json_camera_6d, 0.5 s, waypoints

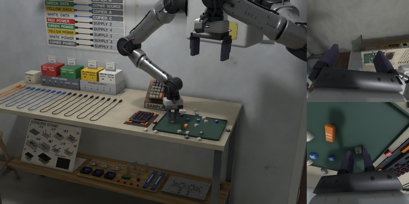R 101 77 1949, -1 93 36, -97 8 -22, 27. L 172 -149 1146, -1 94 35, -79 -22 58, 94. Base. Camera 800, 1 -94 -35
{"right": {"position": [0.101, 0.077, 1.949], "rotation": [0.235, 0.347, -0.908, -0.972, 0.079, -0.222], "gripper": 0.027}, "left": {"position": [0.172, -0.149, 1.146], "rotation": [-0.618, 0.271, -0.738, -0.786, -0.225, 0.576], "gripper": 0.094}, "base": [0.000, 0.000, 0.000]}

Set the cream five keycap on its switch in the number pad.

{"right": {"position": [0.099, 0.099, 1.957], "rotation": [0.227, 0.340, -0.913, -0.974, 0.073, -0.215], "gripper": 0.027}, "left": {"position": [0.172, -0.149, 1.146], "rotation": [-0.618, 0.271, -0.738, -0.786, -0.224, 0.576], "gripper": 0.094}, "base": [0.000, 0.000, 0.000]}
